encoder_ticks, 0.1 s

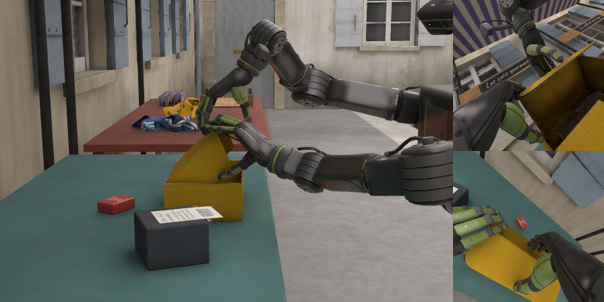R joints 100 10 -67 73 61 -100 57, 569 -7 184, -5 0 -100, 100 -1 -5, 82, tips 15 -2 124, 21 95 126, 4 95 125, -13 96 122, -28 97 106. L joints 88 53 -100 115 -42 -41 115, 588 104 149, 86 -35 -37, -27 30 -92, 88, tips 15 5 124, 21 -98 125, 4 -98 125, -12 -99 121, -27 -96 106. Torso joints 233. Base. Camera 542 1395 390, 2 -98 -18, -100 -2 -1
3185,2157,1287,2883,2742,911,2692,82,15,-2,124,21,95,126,4,95,125,-13,96,122,-28,97,106,3054,2655,908,3356,1568,1576,3357,88,15,5,124,21,-98,125,4,-98,125,-12,-99,121,-27,-96,106,233,0,0,2048

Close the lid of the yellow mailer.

3170,2168,1279,2917,2720,926,2711,70,15,4,124,21,88,126,4,91,125,-13,91,122,-27,89,109,3052,2668,912,3357,1561,1586,3365,87,18,5,124,20,-96,126,4,-98,125,-12,-99,121,-28,-99,105,233,0,0,2048
